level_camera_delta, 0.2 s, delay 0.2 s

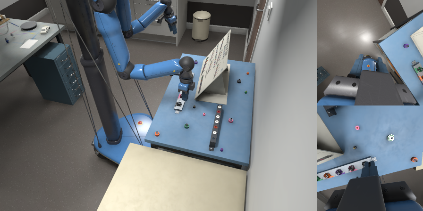R 107 898 947, 0 100 0, -44 0 -90, 5. L 70 838 1596, 22 97 11, 44 0 -90, 40. Base. Camera 1067, -3 71 71, 100 4 0

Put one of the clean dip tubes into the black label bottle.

R473510547500484501496 L500500500 B500500500
